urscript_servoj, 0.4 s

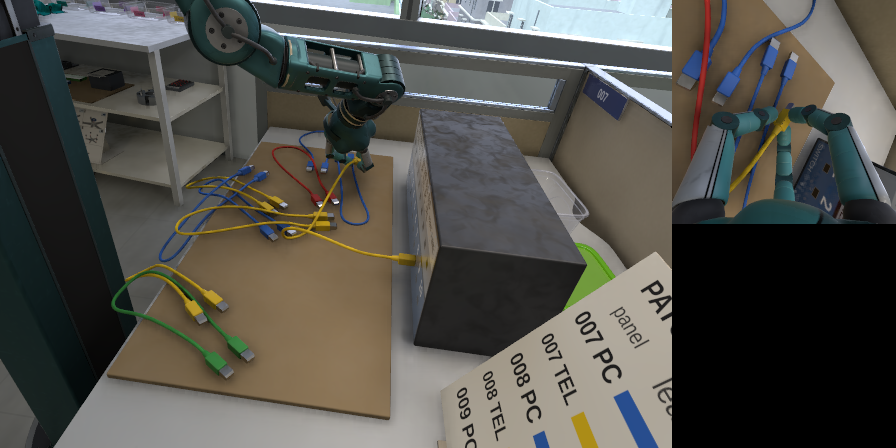R joints -25 19 61 35 -97 6, 412 289 47, 19 55 -82, 97 3 24, 15, tips 0 -17 151, 13 8 151, -12 7 150. Torso joints 762. Base. Camera 394 -535 442, -2 82 -57, 100 7 7
servoj([-0.4329, 0.3261, 1.0586, 0.6071, -1.6874, 0.1121])
rq_move(230)
set_thumb([0.000, -0.017, 0.151])
set_index([0.013, 0.008, 0.151])
set_middle([-0.012, 0.007, 0.150])
set_torso([0.762])
set_base([0.000, 0.000, 0.0000])

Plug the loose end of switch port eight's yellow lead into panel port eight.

servoj([-0.4524, 0.2523, 1.3192, 0.5046, -1.7928, 0.2688])
rq_move(255)
set_thumb([0.000, -0.011, 0.149])
set_index([0.009, 0.003, 0.148])
set_middle([-0.008, 0.003, 0.148])
set_base([0.000, 0.000, 0.0001])
